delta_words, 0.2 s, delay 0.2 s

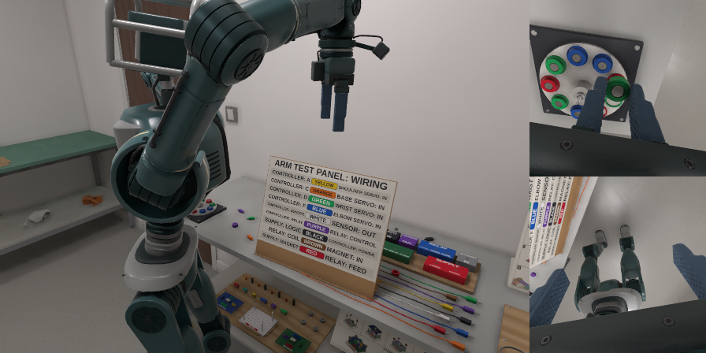R 138 144 683, 0 100 0, 4 0 -100, 110. L -278 585 1255, -5 100 7, -69 1 -73, 24. Base. Camera 701, 0 37 93, 100 0 0

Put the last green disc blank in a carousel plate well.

R right 1 L left 34 down 22 away 26 tipaway 2 ccw 41 tipleft 6 close 23 B500500500
